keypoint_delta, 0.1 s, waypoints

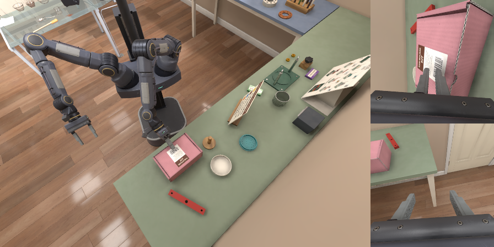R -571 849 366, 41 64 -65, -84 0 -54, 71. L -121 914 337, 51 59 -63, -38 81 45, 12. Base. Camera 1028, -5 88 47, 100 5 0

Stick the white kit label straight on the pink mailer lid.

R499500500499500501500500501 L510498488499500499499500499 B500500500
